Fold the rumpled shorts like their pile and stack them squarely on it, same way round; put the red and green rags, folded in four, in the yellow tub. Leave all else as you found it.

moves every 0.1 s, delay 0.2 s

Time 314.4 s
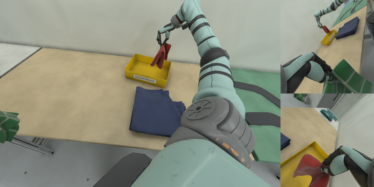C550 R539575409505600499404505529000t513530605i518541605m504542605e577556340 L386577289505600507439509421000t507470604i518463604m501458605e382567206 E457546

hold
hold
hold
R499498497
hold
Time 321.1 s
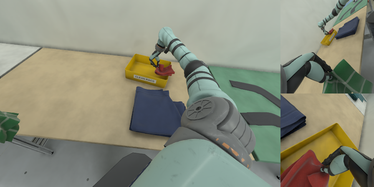C550 R536614408541591491411542519000t513530605i518541605m504542605e564571343 L386577289505600507439509421000t507470604i518463604m501458605e382567206 E457546

R490505501500501498500
R490506501500501497500
R491507501500501497500
R491507501500500498500
R491507501500500498500
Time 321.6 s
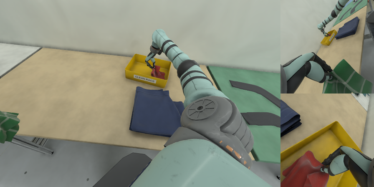C550 R530618409545588489414547521000t513530605i518541605m504542605e557572344 L386577289505600507439509421000t507470604i518463604m501458605e382567206 E457546

R491508500500500497500
R492508501500500497500
R493509501500500498500
R494509500500500498500
R494508499500500498500
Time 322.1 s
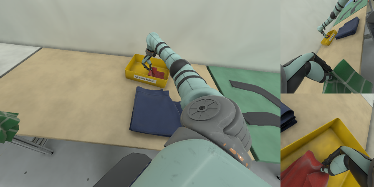C550 R526624411549586488416551521000t513530605i518541605m504542605e548572345 L386577289505600507439509421000t507470604i518463604m501458605e382567206 E457546

R495508499500500498500
R496507499500500498500
R497505499
R498503498500500499500
R500501498
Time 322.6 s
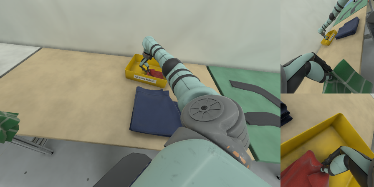C550 R523629411552584487418554520000t513530605i518541605m504542605e540572346 L386577289505600507439509421000t507470604i518463604m501458605e382567206 E457546

hold
hold
hold
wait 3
R501497496
hold
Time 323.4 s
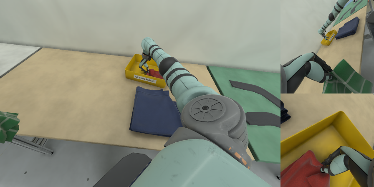C550 R523630412553584487418554520000t513530605i518541605m504542605e538571346 L386577289505600507439509421000t507470604i518463604m501458605e382567206 E457546

R501498497
hold
hold
hold
R500497498501500502500t504534483i497480489m500489494
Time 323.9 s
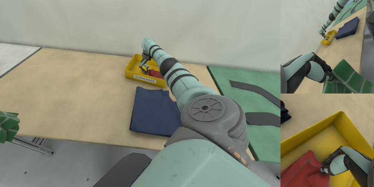C550 R523630411553584487419554520000t513530605i518541605m504542605e540572346 L386577289505600507439509421000t507470604i518463604m501458605e382567206 E457546

R500496498501500505500t502521491i499491495m499498497
R501495497501500506500t501502498i500507500m499509500
R501495497501500505500t500493499i500515501m500514500
R501497498501500503500t500490499i498517500m501513500
R500497498t500491500i498511499m501507500
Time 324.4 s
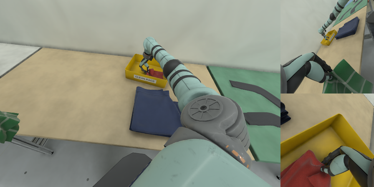C550 R522629411546588488415548521007t513530604i519547605m503550605e545574345 L386576289505600507439509421000t507470604i518463604m501458605e382567206 E457546

Rt500496500i499503499m500502500
hold
Rt500500501i500499501
hold
hold
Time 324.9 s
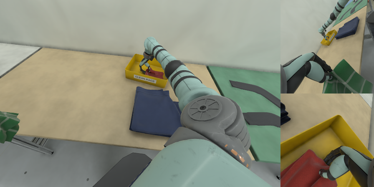C550 R522629411546588489414547521023t513521604i518557605m503557605e546574345 L386577289505600507439509421000t507470604i518463604m501458605e382567206 E457546

hold
hold
R499497498501500501500
R498495498501501503500
R497493497501502505500
R497492497502503507500
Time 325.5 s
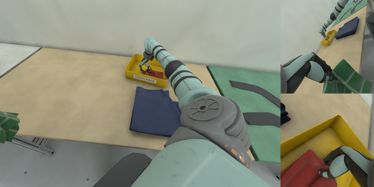C550 R522629411544589489414546522023t513522605i518557606m503557605e547574345 L386577289505600507439509421000t507470604i518463604m501458605e382567206 E457546

R498491497502503508500
R500489497502502509500
R501488497503501510500
R502488497503501510500
R504488496503500510500
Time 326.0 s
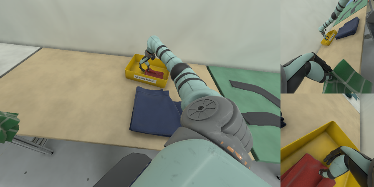C550 R520625411531595491409532527023t513522605i517557606m503557605e556577343 L386577289505600507439509421000t507470604i518463604m501458605e382567206 E457546

R505488497503500510500
R506488497502500509500
R506489497502500507500
R506491498501500506500
R504493498501500504500
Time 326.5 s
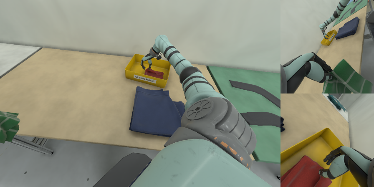C550 R522619410514599496405514528023t513522605i517557606m503557605e566578340 L386577289505600507439509421000t507470604i518463604m501458605e382567206 E457546

R502496498501500502500
hold
R500498498
hold
hold
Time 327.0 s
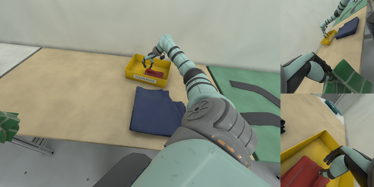C550 R523617410508600498405509529023t513522605i517557606m503557605e568579339 L386577289505600507439509421000t507470604i518463604m501458605e382567206 E457546

hold
hold
R500498499
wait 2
R503499497t500498500i500502500m500502501
R507500495501500501500t500492500i500508500m500508501
R511501493t500487500i500513500m500513500
R513502492502500501500
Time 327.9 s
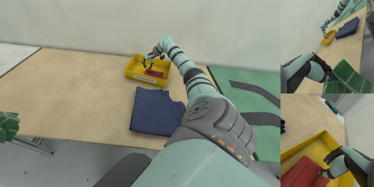C550 R524618410508600498405509529025t513521605i518558606m503558605e570579338 L386577289505600507439509421000t507470604i518463604m501458605e382567206 E457546

R514503492502500502500
R515505492502500502500
R514505493502500502500m500501500
R512505493502500502500i500501500
R510506494502500502500
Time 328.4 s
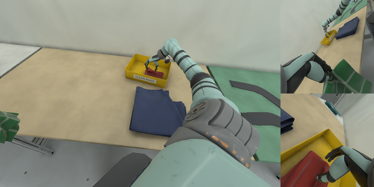C550 R531621406505600502404505529049t513509605i518570606m503570605e578582333 L386577289505600507439509421000t507470604i518463604m501458605e382567206 E457546

R509507496502500502500
R506507497502500501500
R504508498502500500500
R503510499502500500500
R503511499
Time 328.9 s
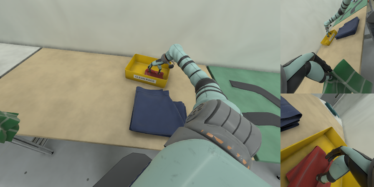C550 R536625405502600505404500529050t513508605i518571606m503570605e581585329 L386577289505600507439509421000t507470604i518463604m501458605e382567206 E457546

R502508500502500500500
R502505501
R503502503502500499500
R503500505503500499500
R502499507504500499500
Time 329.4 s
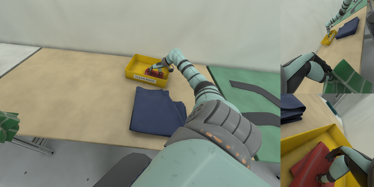C550 R538631406502600508404500529050t513508605i518571606m503570605e581588329 L386577289505600507439509421000t507470604i518463604m501458605e382567206 E457546

R502498508504500499500
R503498508503500499500
R503498508503500499500
R502498508504500499500
R502498507504500499500
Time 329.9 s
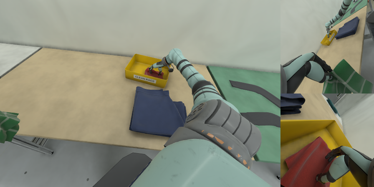C550 R539631411504599514404500529050t513508605i518571606m503570605e578587330 L386577289505600507439509421000t507470604i518463604m501458605e382567206 E457546

R503498506503500498500
R503498506503500499500
R502498506503500499500
R502498506503500499500
R502498505503500499500
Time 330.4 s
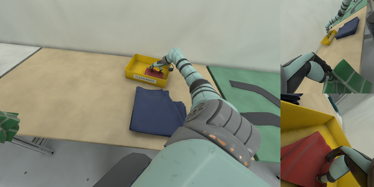C550 R541631416506598520404500529050t513508605i518571606m503570605e576587332 L386577289505600507439509421000t507470604i518463604m501458605e382567206 E457546

R502498504503500499500
R501497503
R501497502502500500500
hold
hold
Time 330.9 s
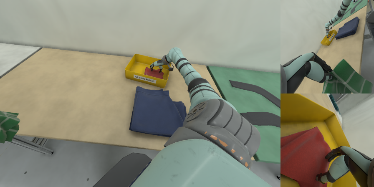C550 R541631419507597524404500528050t513508605i518571606m503570605e574586333 L386577289505600507439509421000t507470604i518463604m501458605e382567206 E457546

hold
R500492500
R501485502
R501478501499500500500
R500471500
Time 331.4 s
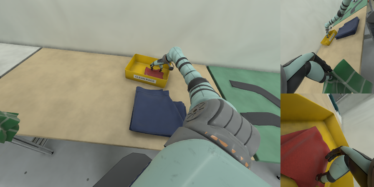C550 R542628420507597525404500528050t513508605i518571606m503570605e574585333 L386577289505600507439509421000t507470604i518463604m501458605e382567206 E457546

R498464496497500501500
R496460491496500501500
R495463488496500501500
R493467486495501502500
R491473484496502503500
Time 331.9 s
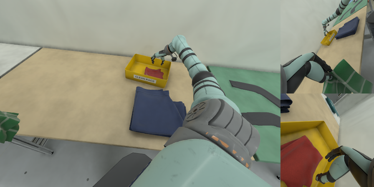C550 R540610417506598520404500529050t513508605i518571606m503570605e578577335 L386577289505600507439509421000t507470604i518463604m501458605e382567206 E457546

R489479481497502503500
R487482478496502503500
R484483475496503504500e510500494
R481484472497503504500
R478487469497502504500
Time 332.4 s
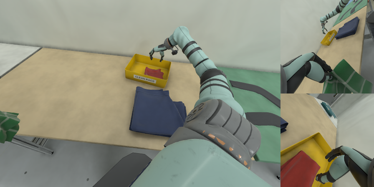C550 R533599407502599513406497533050t513508605i518571606m503570605e585574332 L386576289505600507439509421000t507470604i518463604m501458605e382567206 E457546

R477487467497503504500
R476488467496503504500
R476489466496502504500
R476491466497502503500
R476492468497503503500e503499498
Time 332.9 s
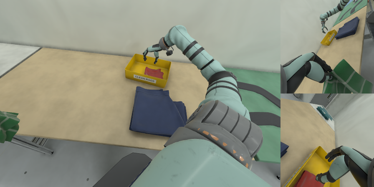C550 R520593389496600508408493539050t513508605i518571606m503570605e591572328 L386576289505600507439509421000t507470604i518463604m501458605e382567206 E457546

R476492469497503504500
R477493469498503503500
R479494469499503502500
R479494470500503502500
R478494470500503502500e496498504
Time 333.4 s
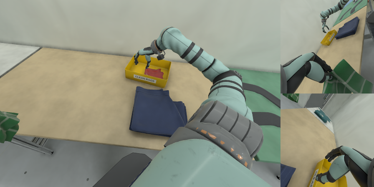C550 R507589372492600505411491545050t513508605i518571606m503570605e593569327 L386576289505600507439509421000t507470604i518463604m501458605e382567206 E457546

R478494470500503502500
R478495471501503502500
R478495471501503502500
R478495470500503501500
R479497472500503501500e483498513
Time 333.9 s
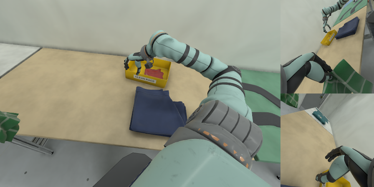C550 R495588357490599507414488550050t513508605i518571606m503570605e590566331 L386577289505600507439509421000t507470604i518463604m501458605e382567206 E457546

R482497476500502502500e482504511
R486498481500502501500
R491498487
R496498493500500501500
hold
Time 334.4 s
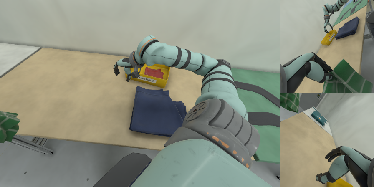C550 R486587345489599508417487554050t513508605i518571606m503570605e582565336 L386576289505600507439509421000t507470604i518463604m501458605e382567206 E457546

hold
hold
R500499499
hold
B500500499
B500500494
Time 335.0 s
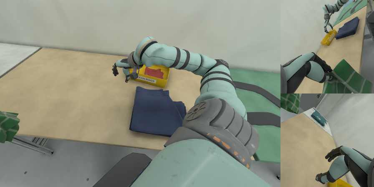C550 R485587345488599508417486554050t513508605i518571606m503570605e582565336 L386576289505600507439509421000t507470604i518463604m501458605e382567206 E457546

B500500488
B500501483
B500501477
B500501470
B500502465
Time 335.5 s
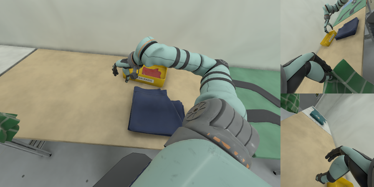C550 R485587345488599508417486554050t513508605i518571606m503570605e583565336 L386576289505600507439509421000t507470604i518463604m501458605e382567208 E457546

B500502460
B500502454
B500502449
B500502444
B500503440
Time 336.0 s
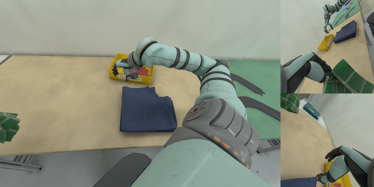C550 R485587345488599508417486554050t513508605i518571606m503570605e584565335 L386576289505600507439509421000t507470604i518463604m501458605e382567209 E457546

B499503436
B499503433
B500503429
B500503426
B500503424
